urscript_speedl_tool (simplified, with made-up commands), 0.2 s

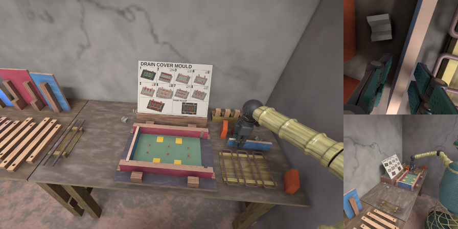R 379 685 558, 0 100 0, -12 0 -99, 35. Base. Camera 1492, 2 67 75, 100 -3 0

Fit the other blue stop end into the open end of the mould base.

speedl(in_tool([0.000, 0.001, 0.008, 0.00, 0.00, 0.00]), a=5)
rq_move(175)
set_base([0.000, 0.000, 0.00])
